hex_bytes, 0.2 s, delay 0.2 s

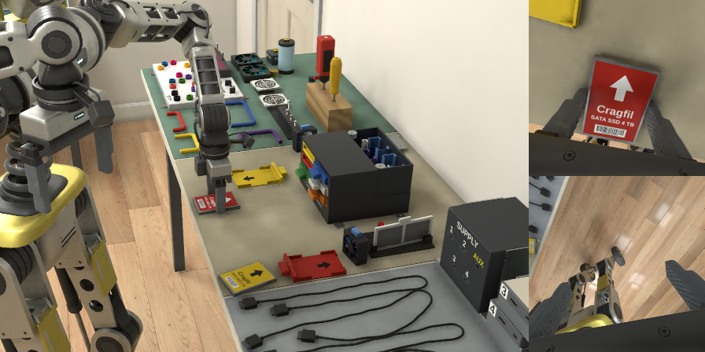R -252 518 866, 0 100 0, -51 0 -86, 110. L -104 917 1462, 0 100 0, 31 0 -95, 68. Base. Camera 931, 0 50 86, 100 -1 0

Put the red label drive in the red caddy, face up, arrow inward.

80080080080080080000082E8656DD8008008007D5800800800
